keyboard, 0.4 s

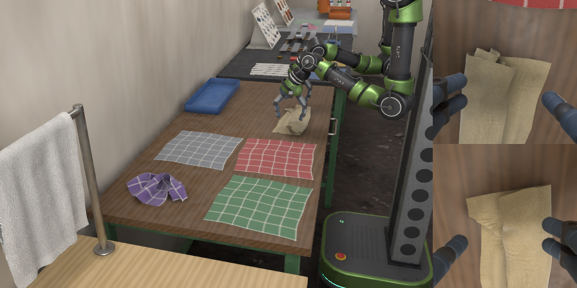R 346 668 1801, 0 100 0, 96 0 -29, 75, tips 0 -47 146, 12 45 147, -12 45 147. L 282 669 1589, 0 100 0, -96 0 28, 75, tips 0 46 145, 12 -46 147, -12 -46 147. Base. Camera 1585, -1 45 89, 100 3 0

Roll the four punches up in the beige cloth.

R> d22 f22 s4 z12 thumb 0 -3 0 index 0 3 0 middle 0 3 0 L> d16 f22 s7 z11 thumb 0 4 0 index 0 -4 0 middle 0 -4 0
